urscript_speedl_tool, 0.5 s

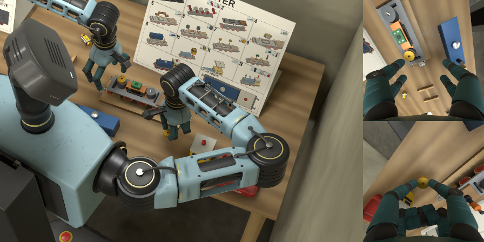R 59 1381 856, 0 100 1, -40 0 91, 19, tips 19 -18 133, 19 17 134, -19 -19 81, -19 12 105. L -130 1340 1003, -1 100 0, -70 -1 -71, 72, tips 19 45 132, 19 -44 131, -19 -44 131, -19 44 131. Base. Camera 1459, 5 84 54, 100 -6 0

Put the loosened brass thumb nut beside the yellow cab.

speedl(in_tool([0.000, -0.048, 0.082, 0.00, -0.01, 1.14]), a=5) # right
rq_move(245) # right
set_thumb([0.000, -0.009, -0.005]) # right
set_index([0.000, 0.016, -0.001]) # right
set_middle([0.000, 0.000, 0.000]) # right
set_ring([0.000, 0.000, 0.000]) # right
speedl(in_tool([-0.001, -0.067, -0.011, 0.00, -0.01, 1.02]), a=5) # left
rq_move(91) # left
set_thumb([0.000, 0.000, 0.000]) # left
set_index([0.000, 0.000, 0.000]) # left
set_middle([0.000, 0.000, 0.000]) # left
set_ring([0.000, 0.000, 0.000]) # left
set_base([0.000, 0.000, 0.000])
